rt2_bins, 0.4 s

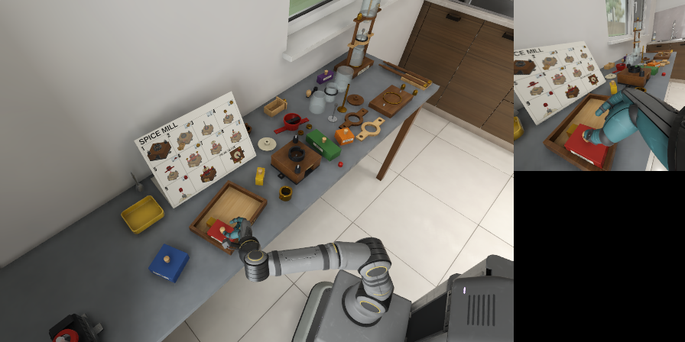R 559 79 984, 80 0 -61, -1 -100 -1, 18, tips 12 18 105, 13 61 105, 6 36 62. Base. Camera 265 439 1856, 29 -55 -79, -89 -45 -1

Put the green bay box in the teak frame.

0 128 128 128 128 128 128 199 128 128 128 128 128 128 128 128 128 128 112 116
